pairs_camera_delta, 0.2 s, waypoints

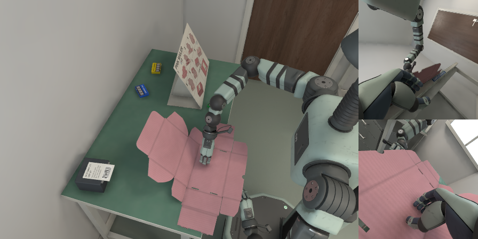R 133 179 1208, 2 61 79, -29 76 -58, 26, tips 13 20 104, 17 57 105, 3 59 105, -10 59 103. L 275 333 1163, -18 -38 91, 9 91 39, 25, tips 13 -20 104, 17 -58 105, 3 -58 105, -10 -59 102. Base. Camera 1830, 0 -65 -76

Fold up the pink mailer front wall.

R: position x=+1 y=+6 z=+10 rotation rx=+0.8 ry=+0.3 rz=+0.0 grip=+6 thumb thumb_x=+0 thumb_y=+0 thumb_z=+0 index index_x=+0 index_y=+9 index_z=+1 middle middle_x=+0 middle_y=+1 middle_z=+1 ring ring_x=+0 ring_y=+0 ring_z=+0 | L: position x=-1 y=-28 z=-31 rotation rx=-5.6 ry=+1.0 rz=-0.9 grip=+1 thumb thumb_x=+0 thumb_y=+0 thumb_z=+0 index index_x=+0 index_y=+0 index_z=+0 middle middle_x=+0 middle_y=+0 middle_z=+0 ring ring_x=+0 ring_y=+0 ring_z=+0 | base forward=+0 left=+0 turn_left=+0.0
